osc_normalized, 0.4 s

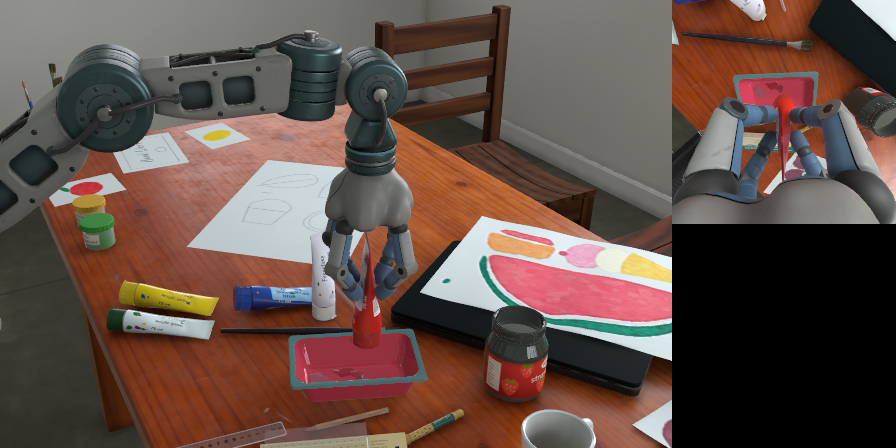R -18 -633 161, 0 1 -100, -94 -34 0, 30, tips 0 -26 156, 23 0 156, 0 23 156, -25 0 156. Camera -757 -203 686, 79 -41 -46, -47 -88 -1

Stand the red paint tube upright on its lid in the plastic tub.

[-0.035, -0.048, -0.005, 0.000, 0.000, 0.000, 0.81, 0.000, 0.000, 0.000, 0.000, 0.000, 0.000, 0.000, 0.000, 0.000, 0.000, 0.000, 0.000]
